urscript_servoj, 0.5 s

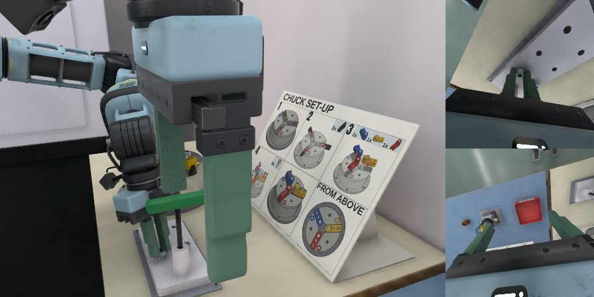R joints 4 113 16 125 -66 85 -142, 312 -388 300, 0 0 -100, 0 100 0, 110. L joints 89 13 -105 109 -114 69 -138, 340 -32 42, 10 -17 -98, 86 51 0, 15. Torso joints 509. Base. Camera 255 -598 413, 34 89 -31, 93 -36 -2
servoj([0.0698, 1.9666, 0.2771, 2.1820, -1.1525, 1.4795, -2.4755]) # right
rq_move(0) # right
servoj([1.5553, 0.2322, -1.8377, 1.9018, -1.9833, 1.1969, -2.4113]) # left
rq_move(220) # left
set_torso([0.509])
set_base([0.000, 0.000, 0.0000])

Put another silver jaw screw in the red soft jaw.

servoj([1.6535, 0.2639, -1.7548, 1.9786, -1.8598, 1.2742, -2.3953]) # left
rq_move(254) # left
set_base([0.000, 0.000, -0.0001])
